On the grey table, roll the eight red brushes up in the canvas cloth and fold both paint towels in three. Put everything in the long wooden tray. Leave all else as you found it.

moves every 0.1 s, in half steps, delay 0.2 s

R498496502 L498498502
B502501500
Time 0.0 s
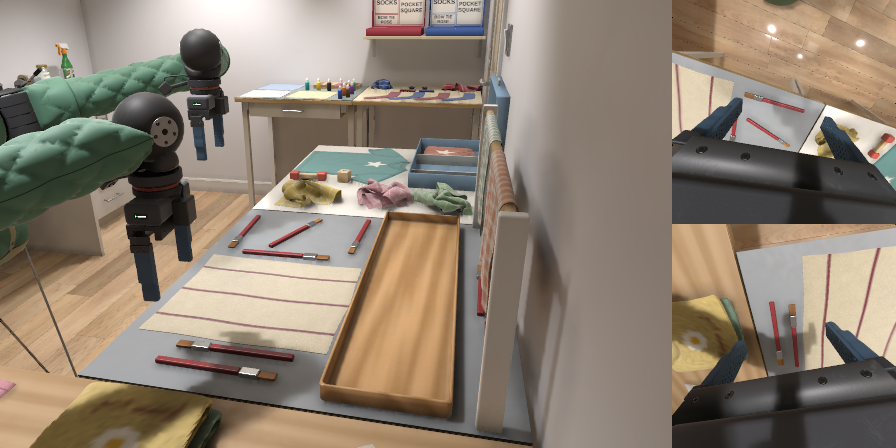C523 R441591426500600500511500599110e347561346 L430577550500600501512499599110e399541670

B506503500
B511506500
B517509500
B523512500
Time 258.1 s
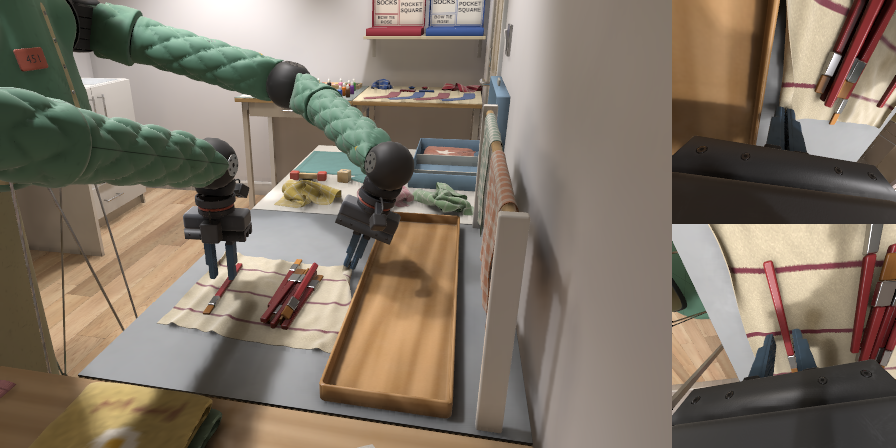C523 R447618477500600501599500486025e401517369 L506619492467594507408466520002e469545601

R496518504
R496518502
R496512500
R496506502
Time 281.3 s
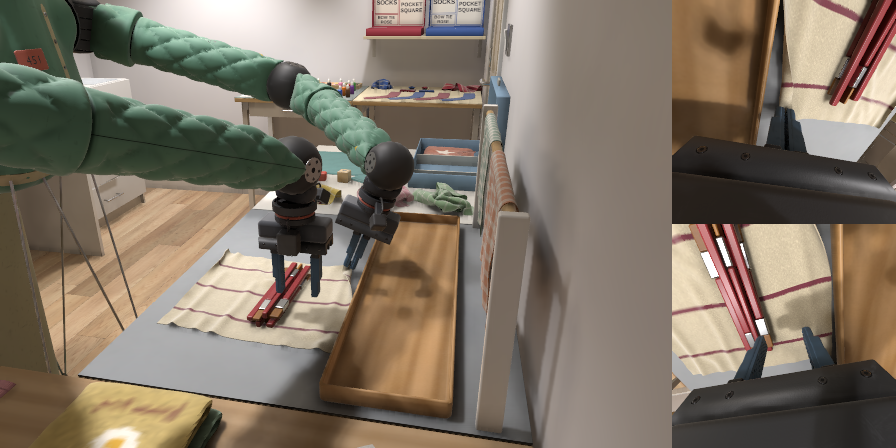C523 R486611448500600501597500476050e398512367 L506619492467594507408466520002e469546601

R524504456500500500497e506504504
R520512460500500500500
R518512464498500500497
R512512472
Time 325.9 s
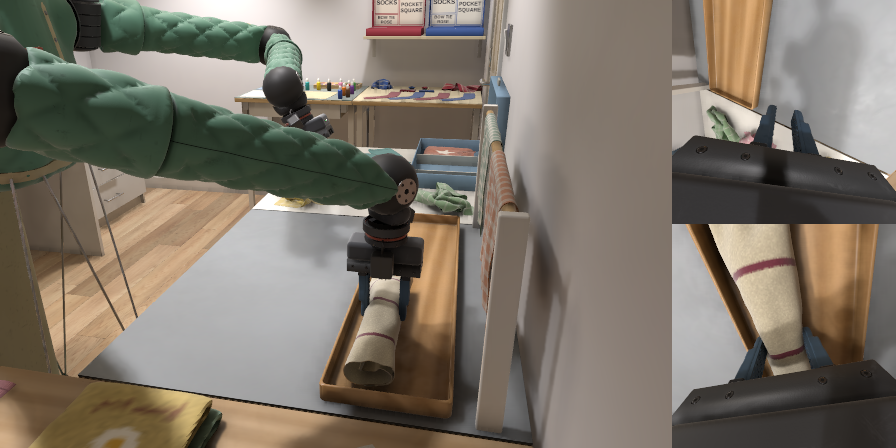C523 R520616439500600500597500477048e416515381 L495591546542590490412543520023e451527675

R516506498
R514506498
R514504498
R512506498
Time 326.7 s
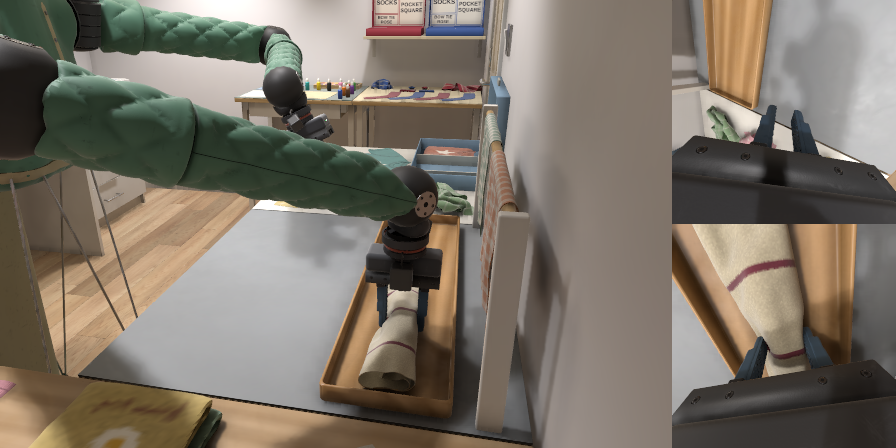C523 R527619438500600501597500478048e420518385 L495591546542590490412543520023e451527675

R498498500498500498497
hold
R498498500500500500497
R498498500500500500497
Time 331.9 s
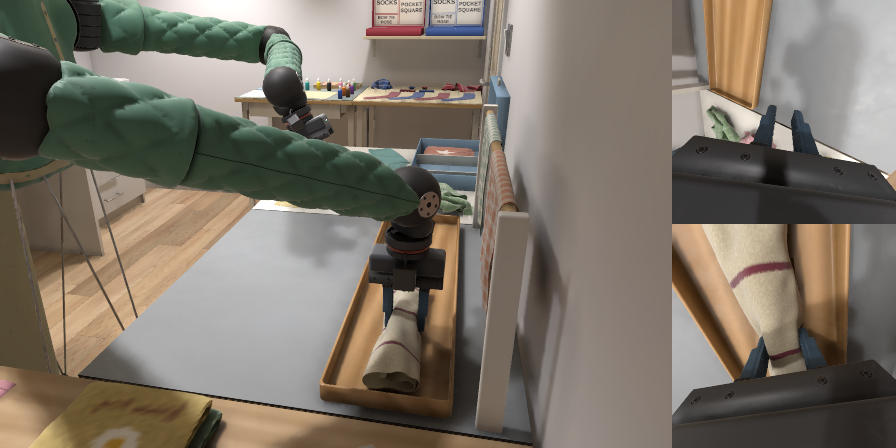C523 R527619437500600500597500478040e420518385 L495591546542590490412543520023e451527675

hold
hold
R498500502500500498497
R498498502500500498497
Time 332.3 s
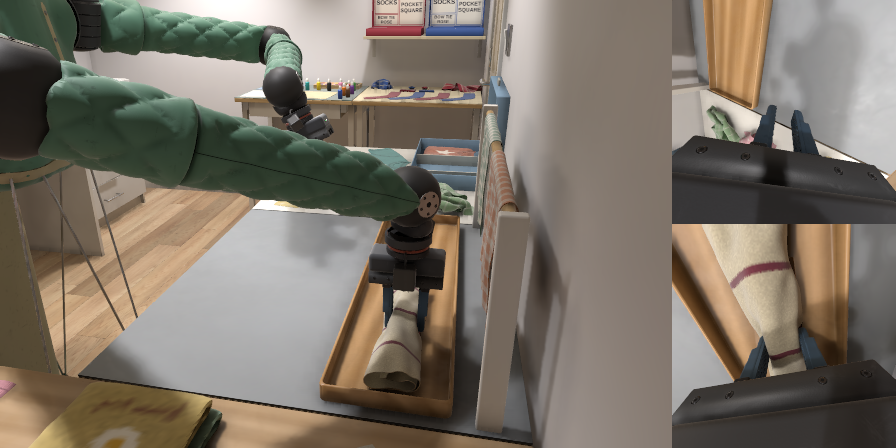C523 R527619437500600500597500478039e420518385 L495591546542590490412543520023e451527675

R498498500500500500497
R498500500500500500497
R498500502498500500497
R498498502498500500497
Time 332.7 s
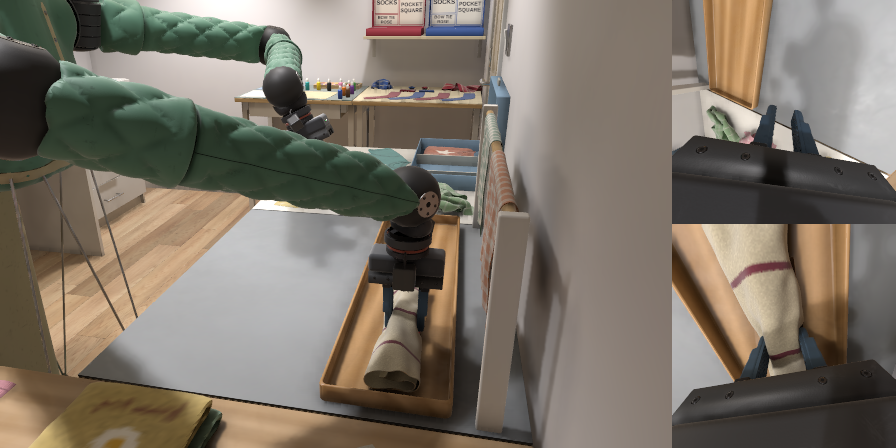C523 R527619437500600500597500477039e420518385 L495591546542590490412543520023e451527675

R498500502500500500497
R498500500500500498497
R498498500500500498497
R498500500500500500497
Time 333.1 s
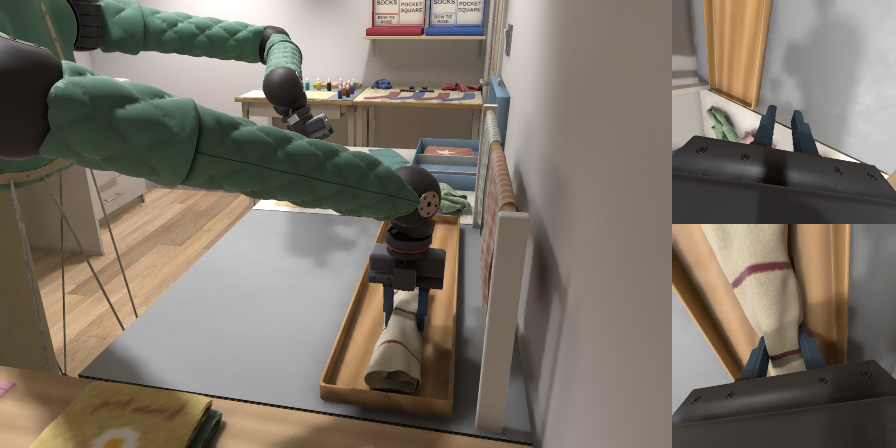C523 R527619437500600500597500477039e420518385 L495591546542590490412543520023e451527675

R498500500500500500497
R498498502500500500497
hold
R498500502500500500497
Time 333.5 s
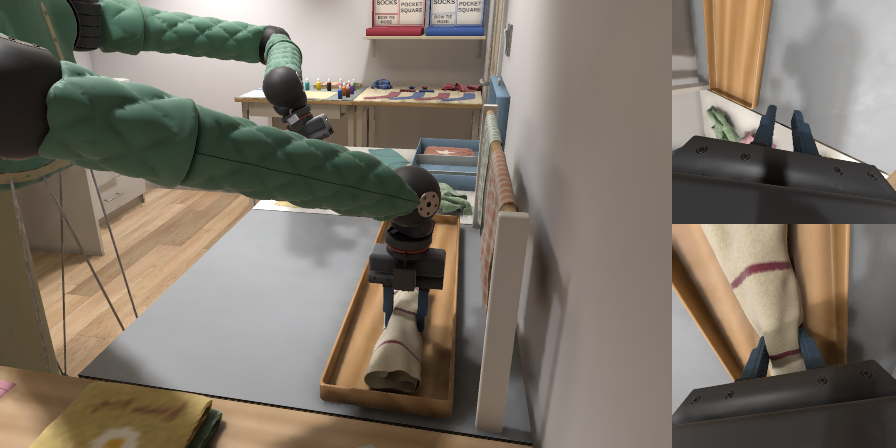C523 R527619437500600500597500477039e420518385 L495591546542590490412543520023e451527675

hold
R498500500500500498497
R498498500500500498496e514504514
R498498500500500500509
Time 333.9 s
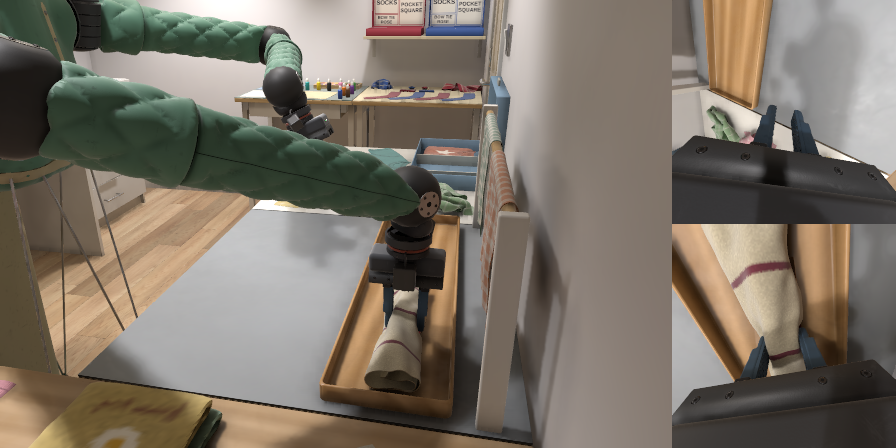C523 R527619437500600500597500477039e420518385 L495591546542590490412543520023e451527675

R498498502500500500513
hold
R498494502500500500511
R498492500
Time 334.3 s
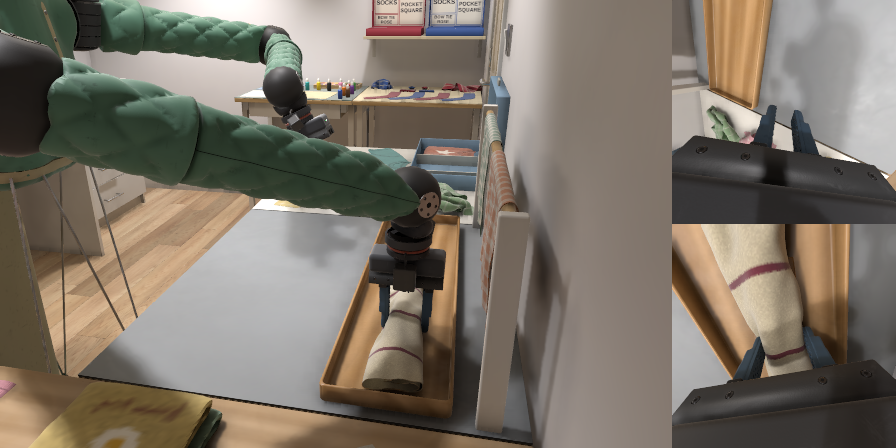C523 R527619437500600500597500477051e420517385 L495591546541590490412543520023e451527675

R498490500500500500504
R498488502
R498484502
R498480502
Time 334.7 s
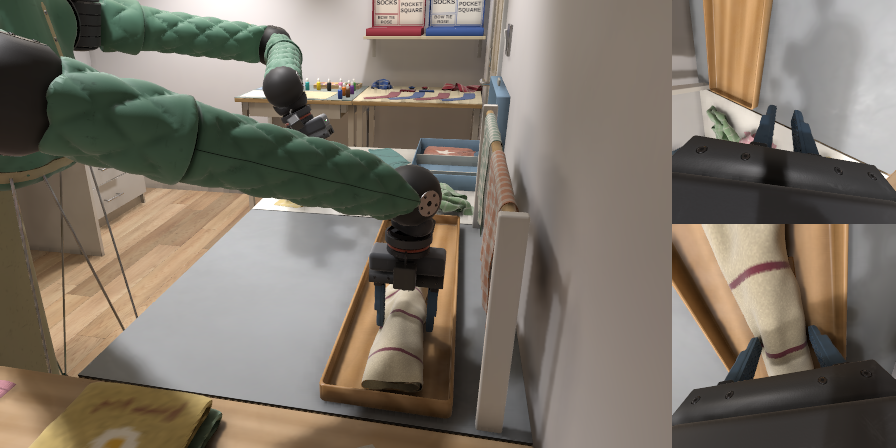C523 R527618437500600501597500477066e420517385 L495591546542590490412543520023e451527675

R498478500
R498476502
R500470500
R502464500
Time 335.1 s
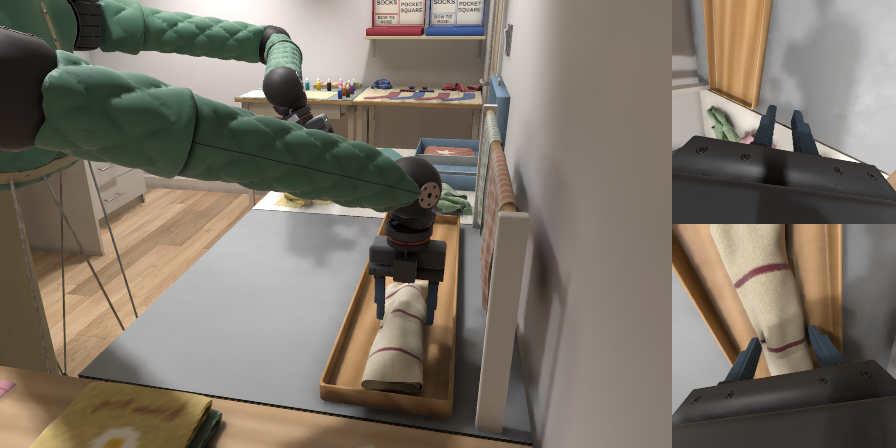C523 R527615437500600501597500477066e419515384 L495591546542590490412543520023e451527675

R502462500
R502460502
R502458502498500500495
R500456498498500498500
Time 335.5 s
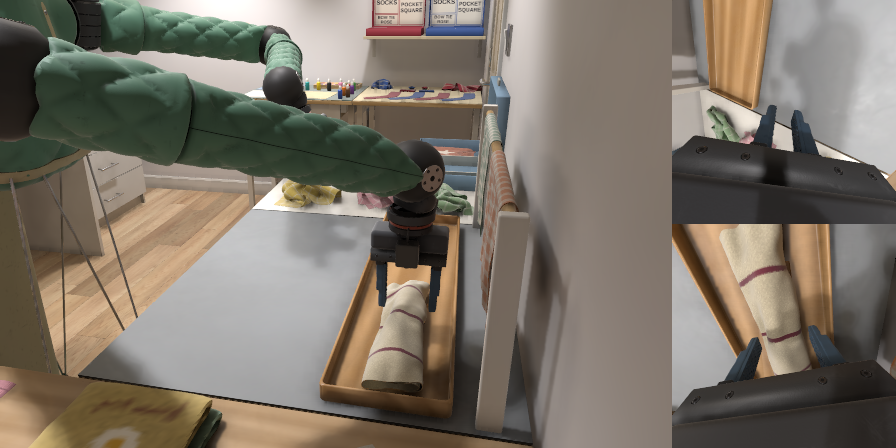C523 R528608437500600501597500477066e419512383 L495591546542590490412543520023e451527675

R500454494498498494490
R500448486498500492500
R498446482498500488496
R496450482498500488500e488480490 Le504504494
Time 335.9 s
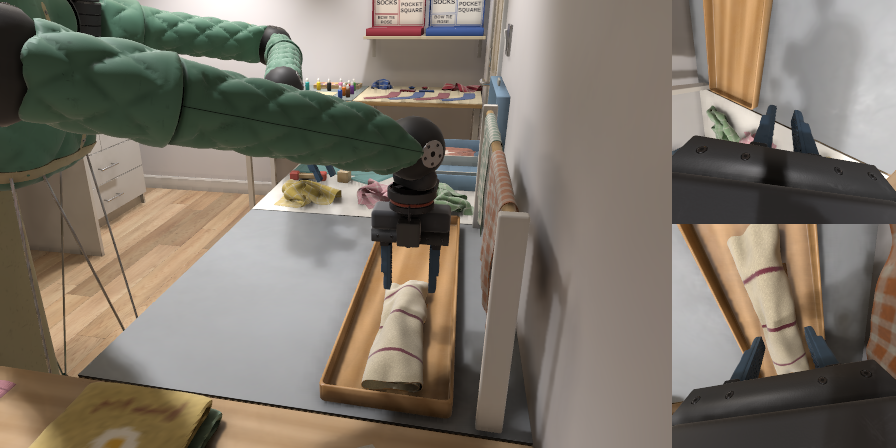C523 R529599435504600499597496478056e416508381 L495591546542590490412543520023e451527675

R496452480498500488500
R498460484496500490500
R498474490498500492500
R498486496
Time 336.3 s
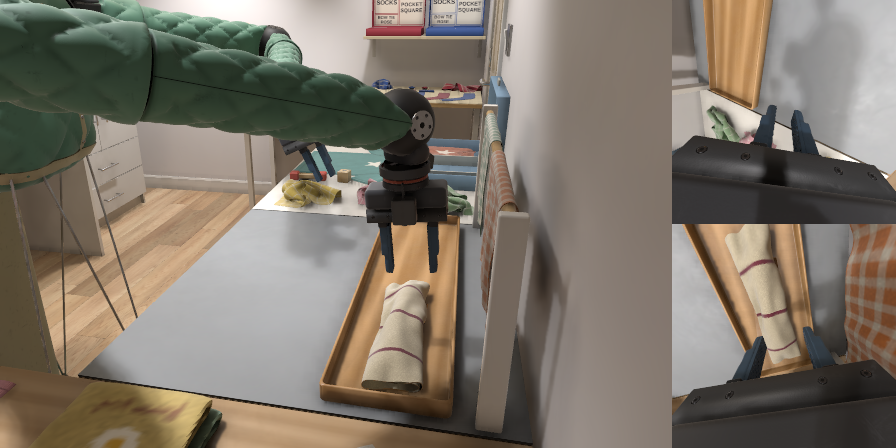C523 R528590431512599497597488478052e411503376 L495591546542590490412543520023e451527675

R498492498500500498497
hold
hold
hold
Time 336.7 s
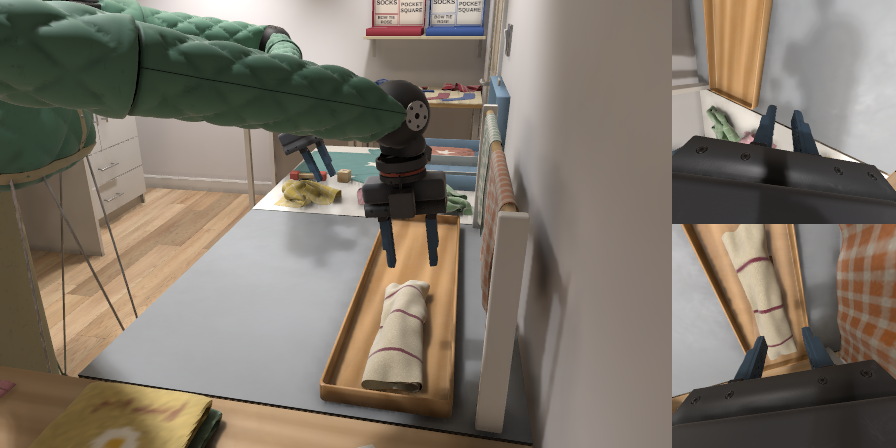C523 R528588430514599497596486478049e410503375 L495591545542590490412543520023e451527675

hold
R496498504500502500500
R494500504500506500496
R492502506500510502500
R490502508502516502491
R488504512504520502500
R486508510504524502495
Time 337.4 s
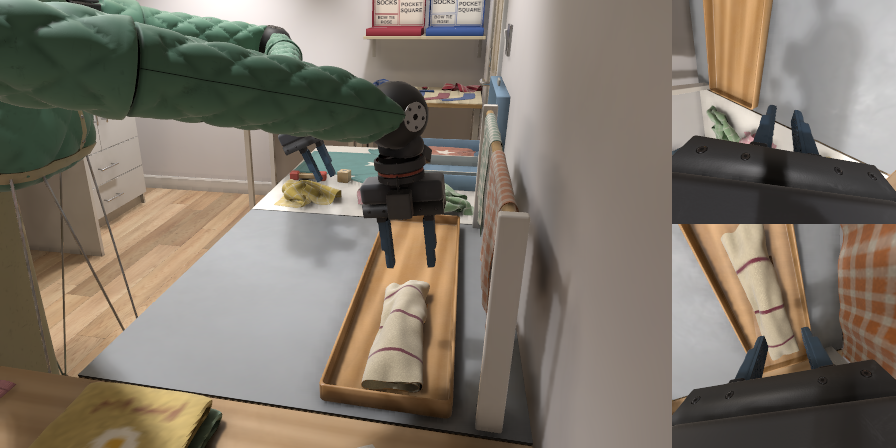C523 R527589431513599497595487473040e410503375 L495591546542590490412543520023e451527675

R486510512504528502500
R486510514504530502494
R486510514504532504500
R484510514504534504495
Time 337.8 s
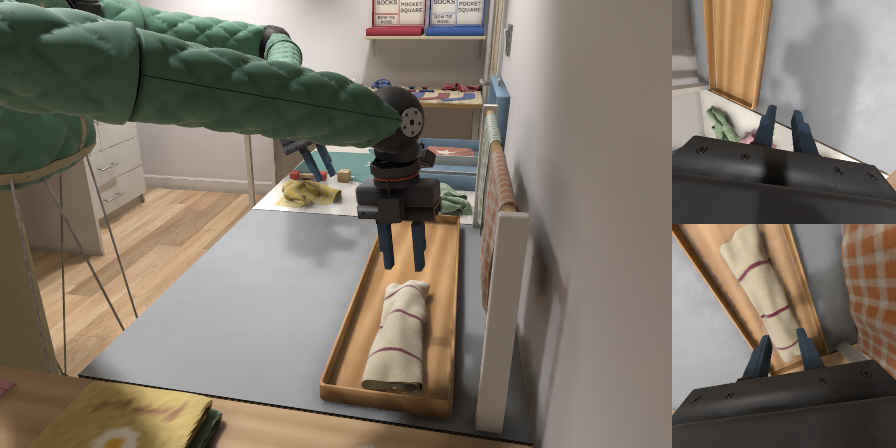C523 R525591433511599498589489456029e410505375 L495591546542590490412543520023e451527675

R486510514504534504500
R486512514504536504497e520510514
R488512514504536504500e522510516
R490512514502534504500e522510518
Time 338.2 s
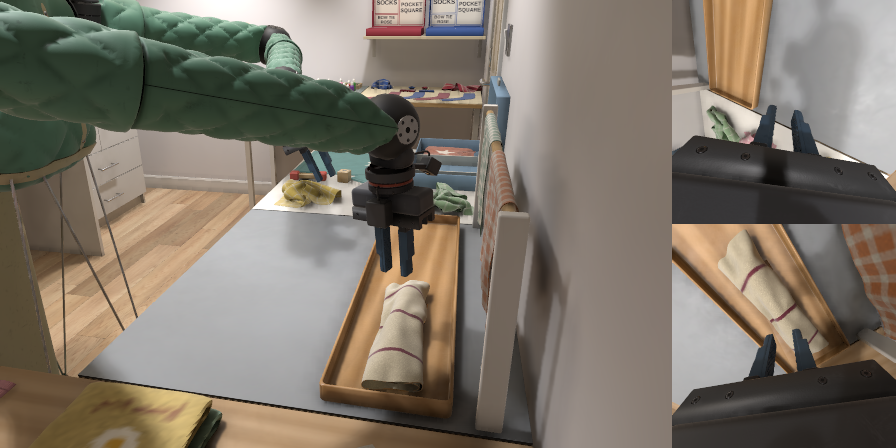C523 R523594436508600499576493435021e411506376 L495591546542590490412543520023e451527675

R492514514502532504500
R496512514502532504500
R498512512502532504500
R500512512502532506500
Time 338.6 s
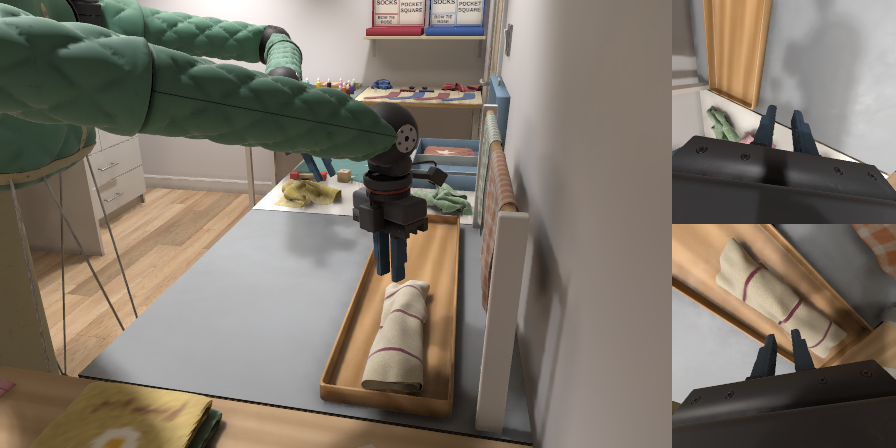C523 R521598438505600499558497419021e412507377 L495591546542590490412543520023e451527675

R502512512502534506500
R502516514502536506500
R502516514500538506500
R502518516500538508500
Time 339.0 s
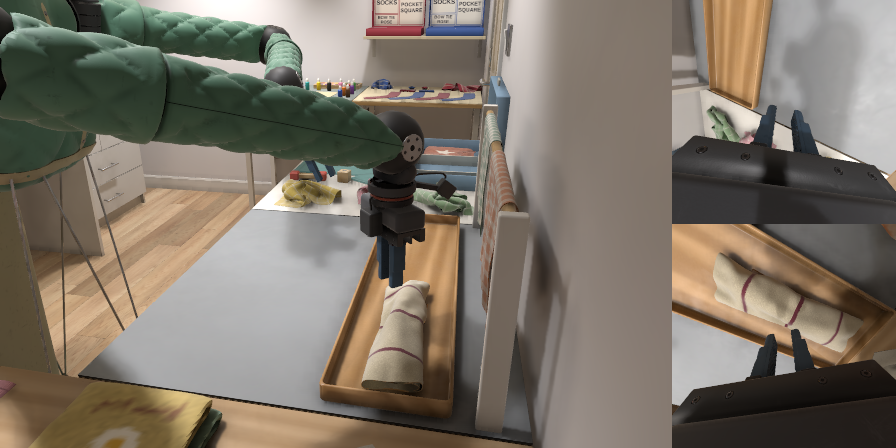C523 R522601440500600500537500407021e415509380 L495591546542590490412543520023e451527675

R504518516500538508500
R504518514500536506500e530518530
R502514512500534506500e530512530
R502512512500530506500
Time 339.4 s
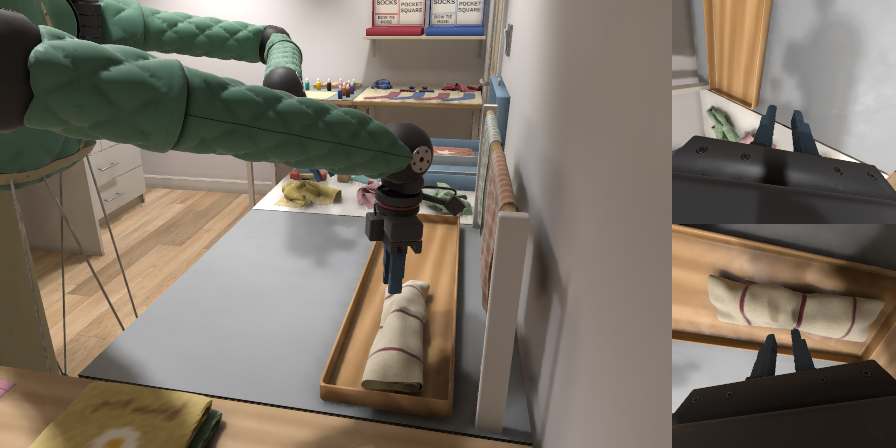C523 R523606443495600501507502400021e419512383 L495591546542590490412543520023e451527675

R502510510500526504500
R500510510498522504500
R500506506498516504500
R500502506500510502500
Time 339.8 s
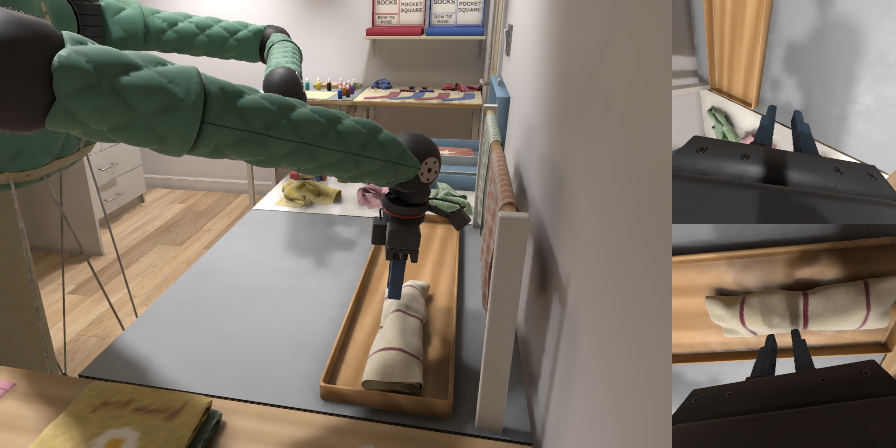C523 R523609445491600502490501401021e422513386 L495591546542590490412543520023e451527675

hold
R498498502
hold
hold
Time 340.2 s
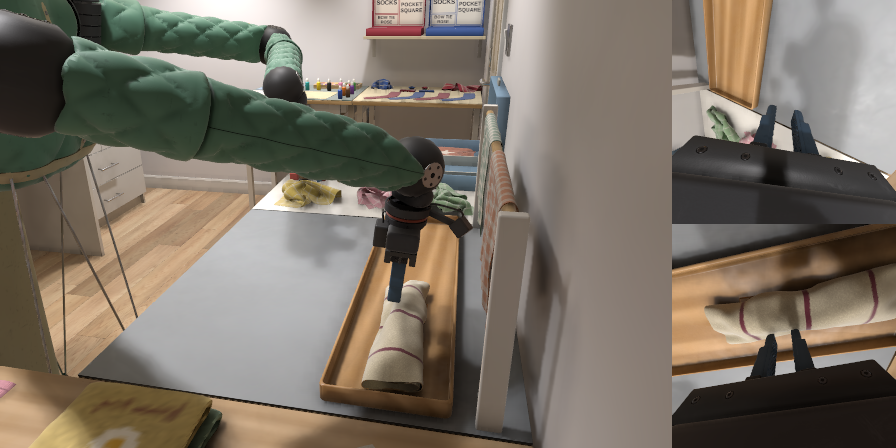C523 R524610446490599503483501401021e422513387 L495591546542590490412543520023e451527675

hold
R496492500 L508498494500500504500
R496490496 L520500484498500506500
R494486492 L536502466494502510500
R492484488 L550506454492504514500
R490480486 L562506442490506518500
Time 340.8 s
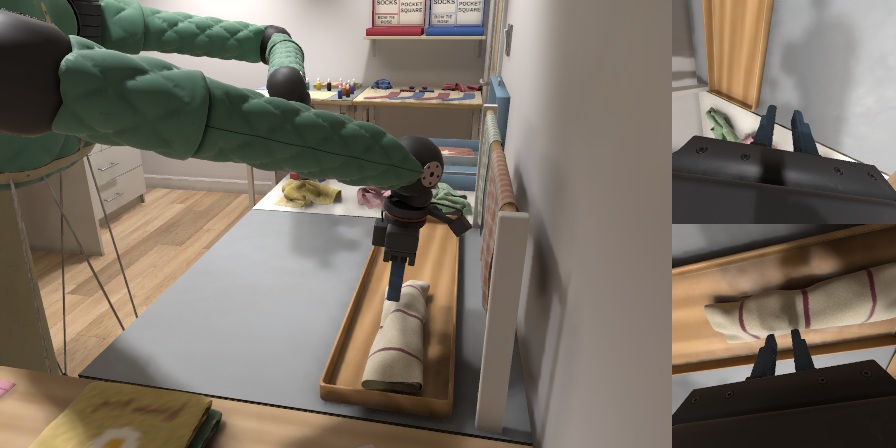C523 R523609445490599503483501401021e422513386 L498591543539592489411540520023e453527671

R488478482 L568506436488506520500
R488480482 L570506430488506522500
R490482484 L570508428488504520500
R490486484 L564508428488504518500
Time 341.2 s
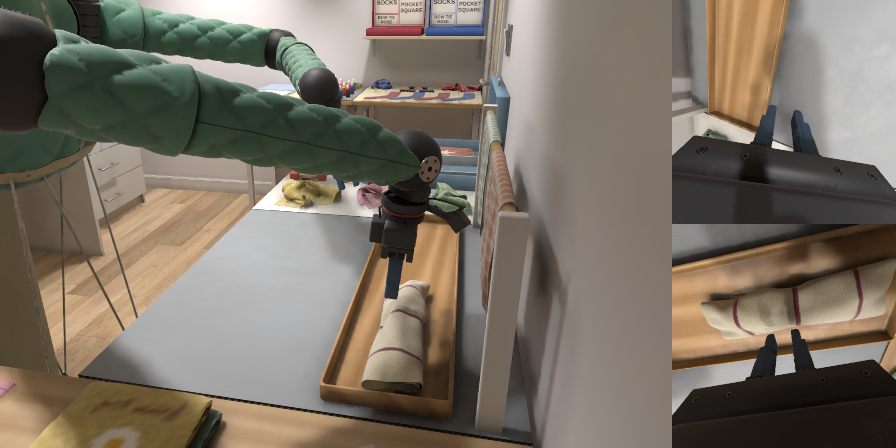C523 R521606441490599503483501401021e419511383 L513594529523595481406527521023e459530659

R490490482 L554510434488504516500
R490490480 L546510434486502516500
R490490478 L538510432488502514500
R490490478 L534512430488502512500
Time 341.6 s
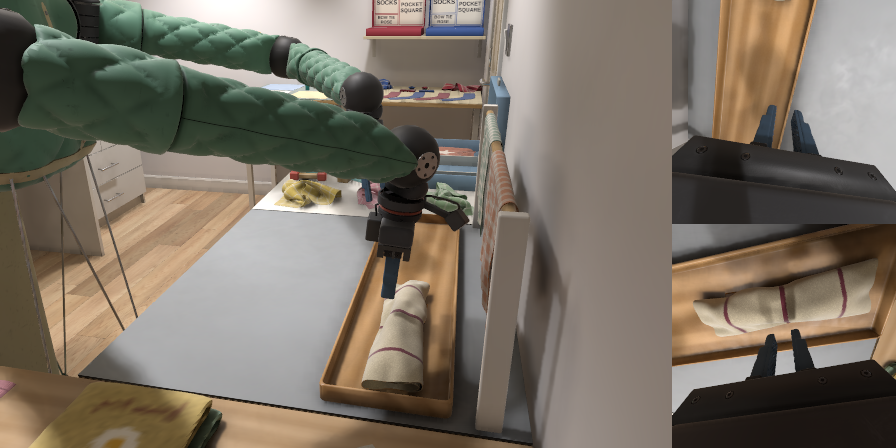C523 R520604437490599503483501401021e416510380 L526596514509596472404516521023e464535644

R490492476 L532512424488502512500
R490492476498500498500 L532516420486500512500
R490494476 L528514420488500512500
R490492478 L526514422488500510500
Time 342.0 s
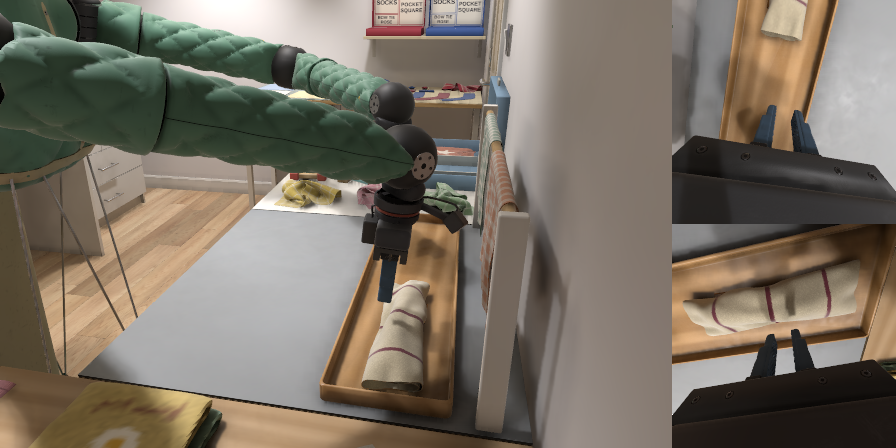C523 R518603432491600502483501401021e413510378 L533600498500593464403508522023e468540627

R490494480 L522514428488500510500
R492494484 L520512440490500508500
R494494488 L516508448492500506500
R494494492 L510504462494500504500
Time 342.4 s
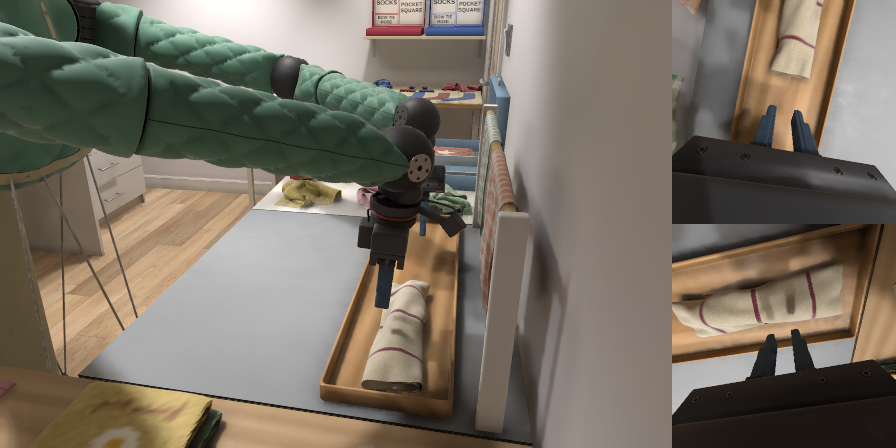C523 R517603428491600502483501401021e410509375 L538603484493590457402502522023e469545611

R496494494 L504502476496500502500
R496494498500500498500 L502500492
L500498500
L498496502
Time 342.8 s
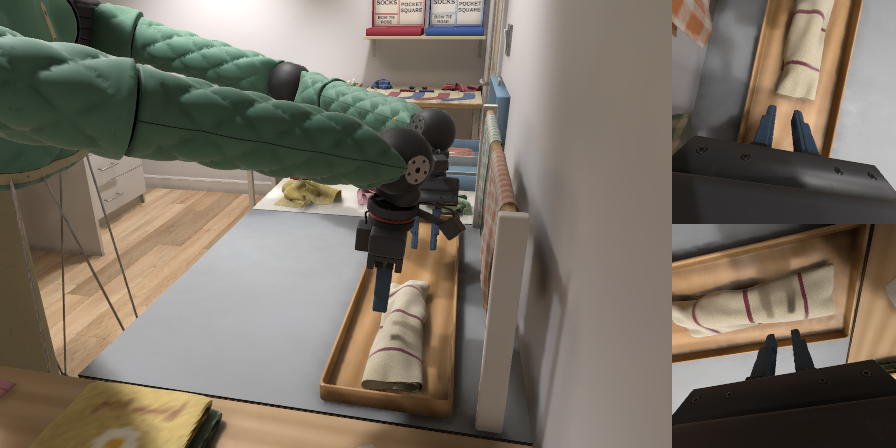C523 R516602425491600502483501401021e409509374 L540605477490588455402500522023e469546604

hold
hold
R498498502
hold
R498498504
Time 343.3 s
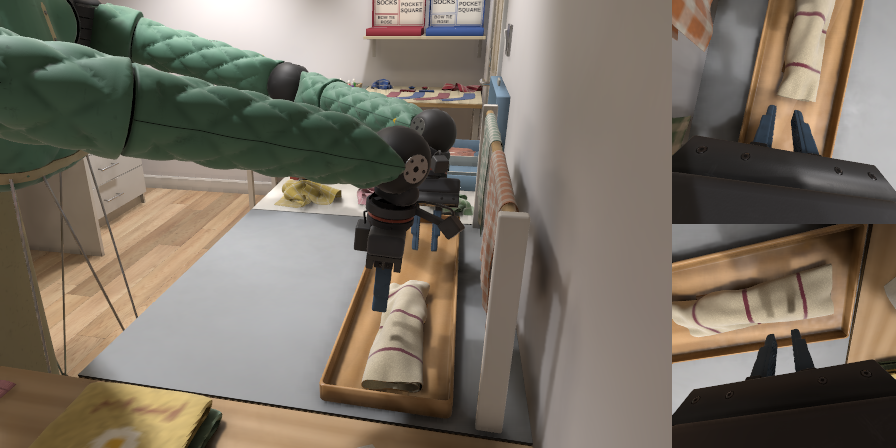C523 R516602425492600502483501401021e409509374 L540605477490588454402500522023e469546604

hold
hold
hold
L498498492498500498497
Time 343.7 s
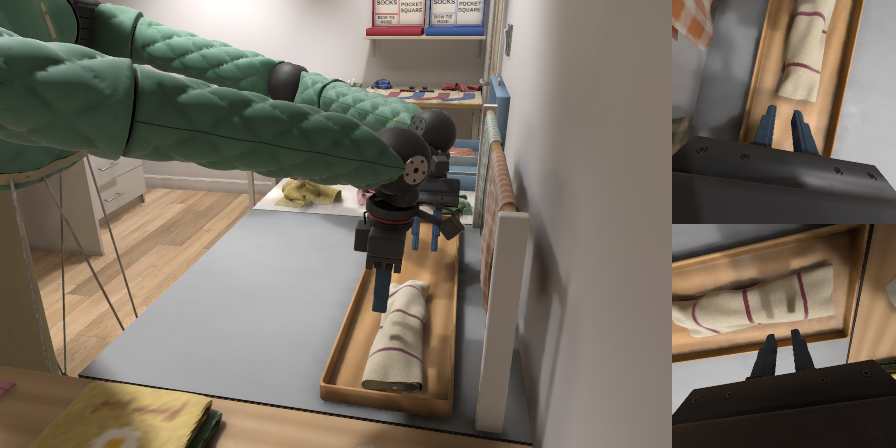C523 R516602426492600502483501401021e409509374 L540605477490588454402500522023e469546604

L500500480498500496500
L500506464498500494500
L502508454498500490489
L504512446498500488500
L504512444498500488500
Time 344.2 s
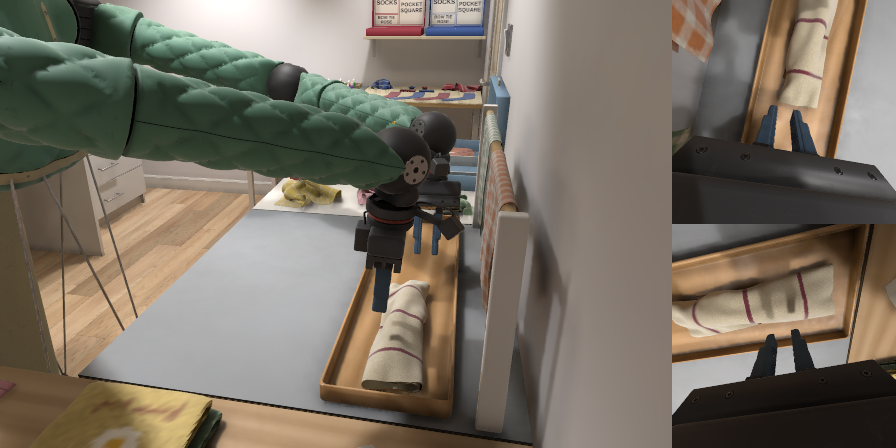C523 R516602426492600502483501401021e409509374 L540606471493588453402503522010e468547598

L502514450498500490500
L500514458498500492500
L502518470498500494500
L500520476498500496503
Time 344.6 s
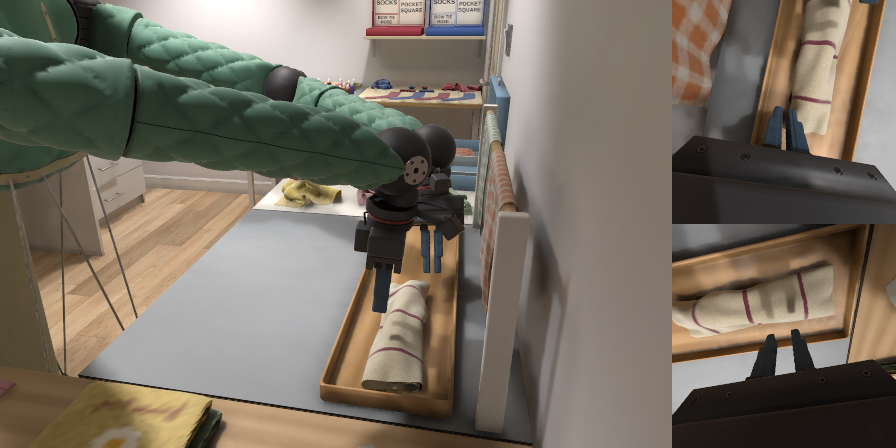C523 R516602426492600502483501401021e409509374 L542610460499588452403511522007e467548589

L500526484500498498503
L498524484500498498497
L500522488
L498514492498500498500
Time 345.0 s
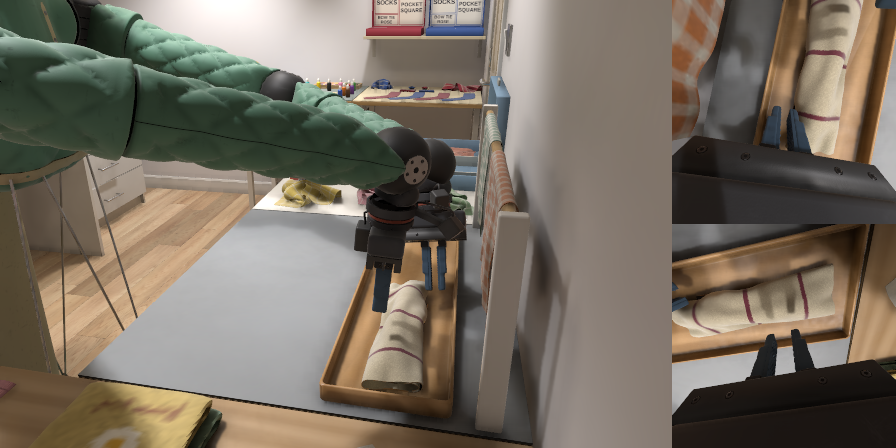C523 R516602426492600502483501401021e409509374 L542615455501588452403513522010e466550583

L494506498
R498496502 L494498504500500500500
L490494506
L486494504500500504500
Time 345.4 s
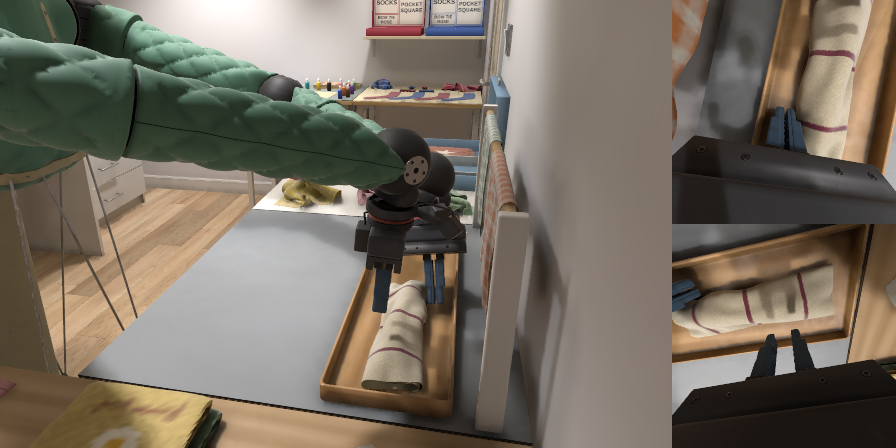C523 R516602426492600502483501401021e409509374 L542619453502587451403514521003e465551582

L482496504502500506500
L480496504502500506500
L480496506502500506500
L480496508500500506500
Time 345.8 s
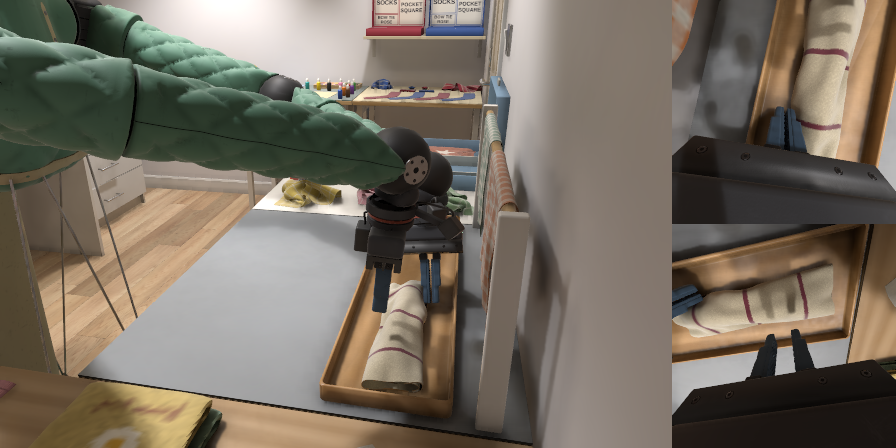C523 R516602426492600502483501401021e409509374 L539618453499588452403511522003e466551583

L482496506500500506500
L484496506502500506500
L488496504502500506500
L492496504500500504507
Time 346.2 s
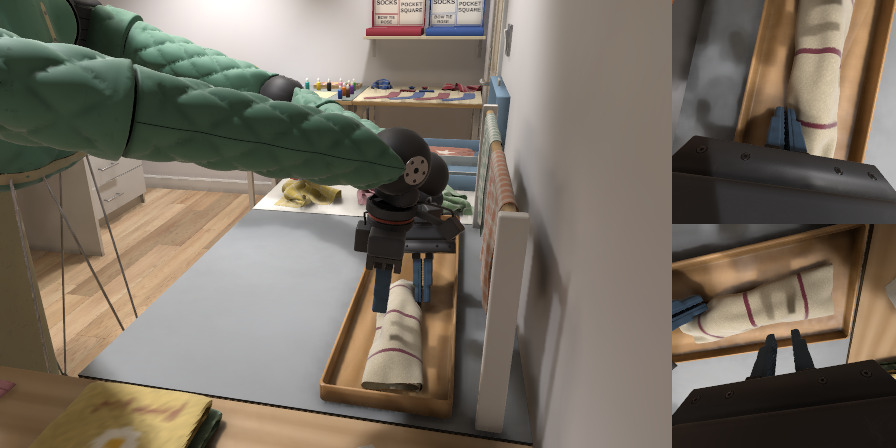C523 R516602426492600502483501401021e409509374 L536618454495588453403506522003e466552584

L496496502500500504500
L502494502500500504517
L506494500502500504500
L508496502502500504506
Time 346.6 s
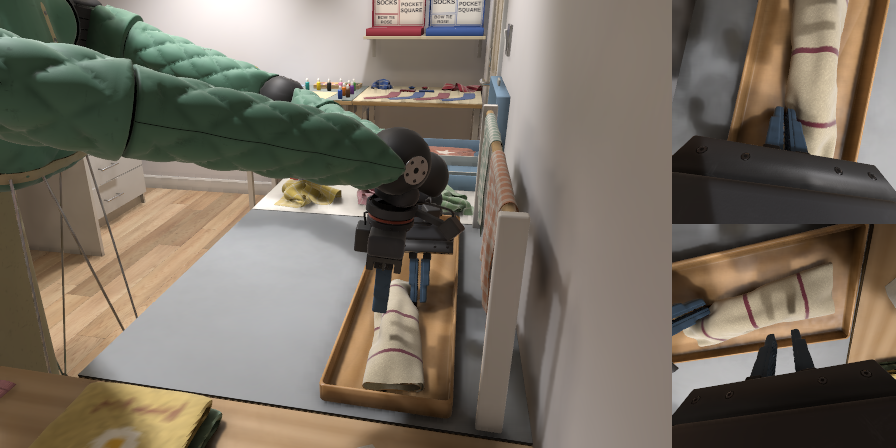C523 R516602426492600502483501401021e409509374 L535618454492588453402502522020e465552583

L506496500
L504498500
hold
hold
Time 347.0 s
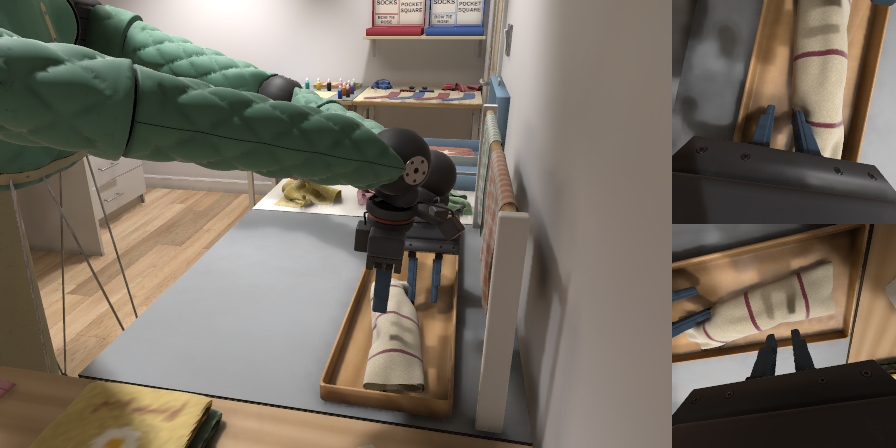C523 R516602425492600502483501401021e409509374 L537618454490588454402500522026e465551580

L498494504500500500500
hold
hold
L498498500
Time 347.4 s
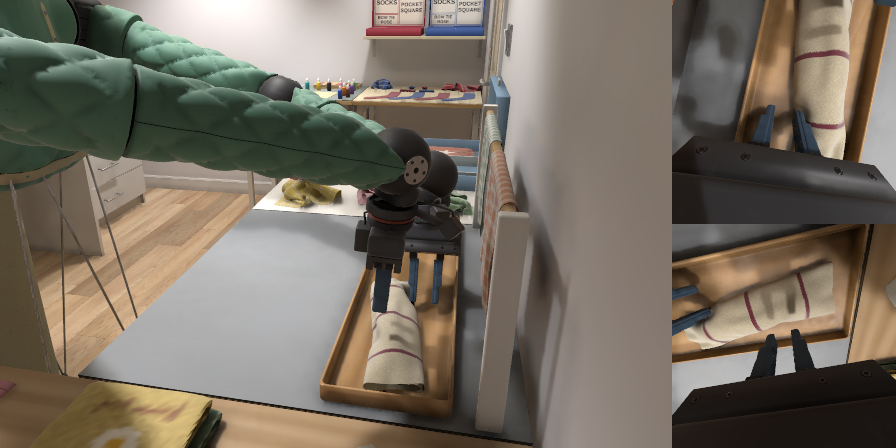C523 R516602426492600502483501401021e409509374 L537618454490588454402500522026e465551580

L498498498
L498498498
L498498498
L498500500
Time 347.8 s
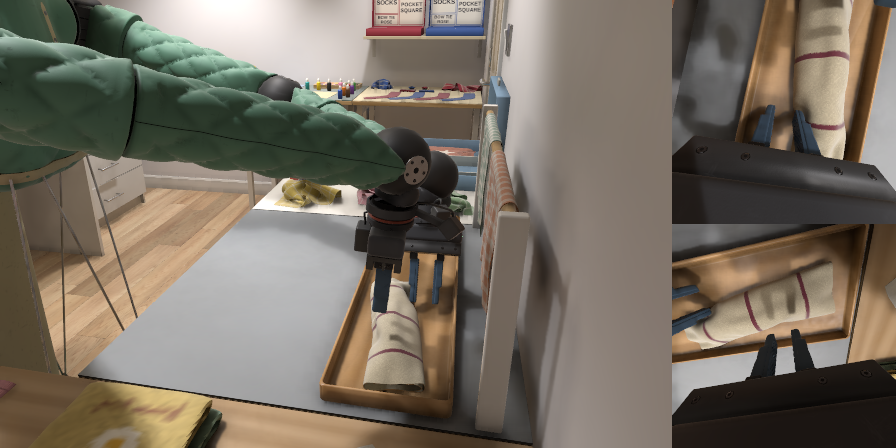C523 R516602426492600502483501401021e409509374 L537619453490588454402500522026e465551579

hold
L498500502
hold
hold
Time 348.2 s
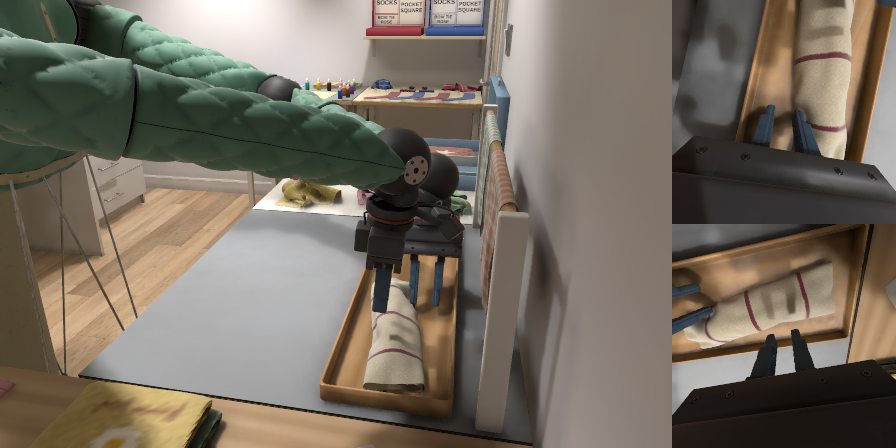C523 R516602426492600502483501401021e409509374 L537619453490588454402500522026e465551578

hold
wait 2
L498498504
L500498508
L502498512
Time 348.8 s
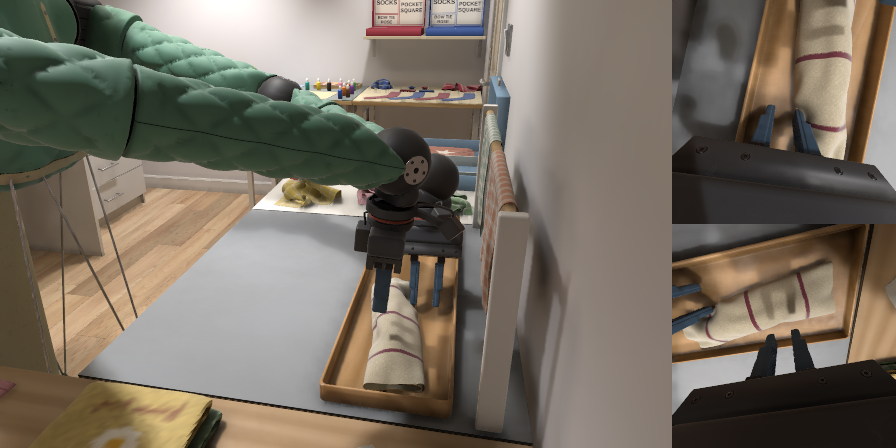C523 R516602426492600502483501401021e409509374 L537619453490588454402500522026e465552578

L504496514
L506496516
L508496518
L508496520
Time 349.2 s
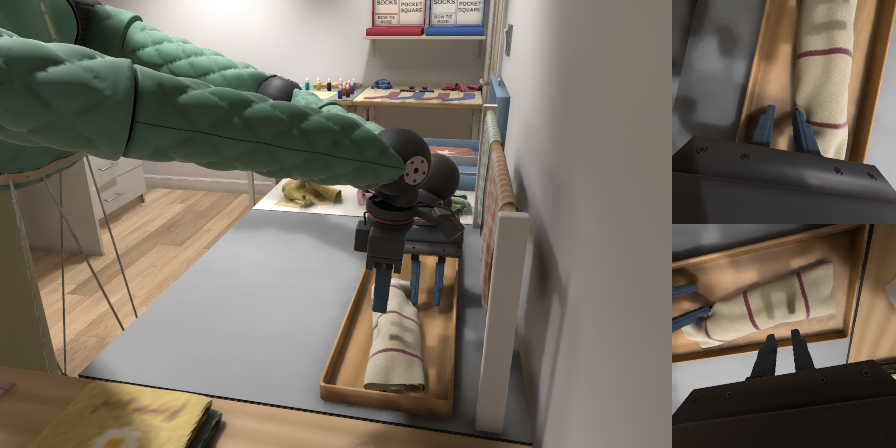C523 R516602426492600502483501401021e409509374 L538620455490588454402500522026e465552580

L506496520
L506496518
L506496518
L506494516
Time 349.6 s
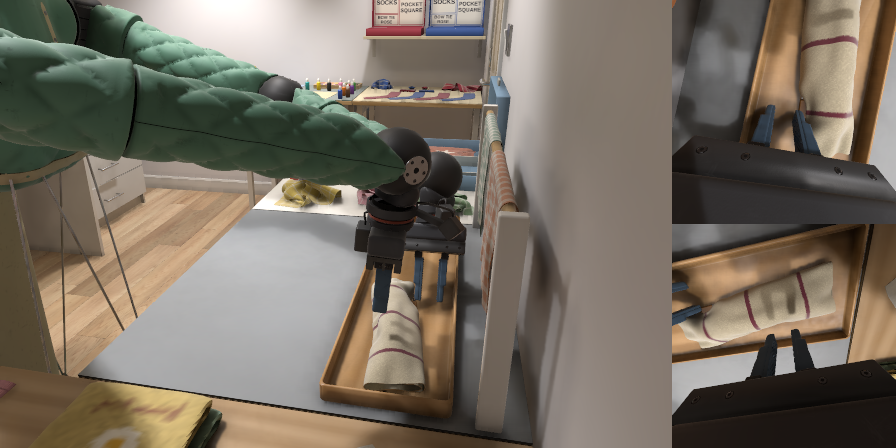C523 R516602426492600502483501401021e409509374 L540620458490588454402500522026e465552582

L504494514
L502496510
L502496510
hold
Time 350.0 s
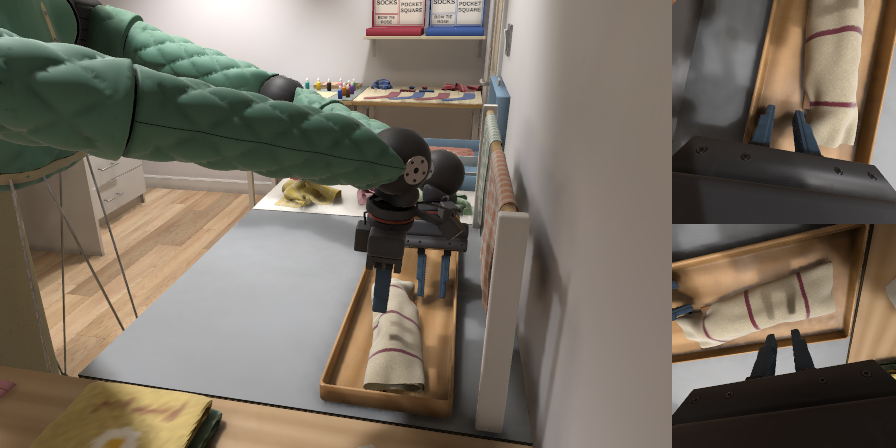C523 R516602426492600502483501401021e409509374 L541620461490588454402500522026e466552584

hold
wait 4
L496494502
hold
hold
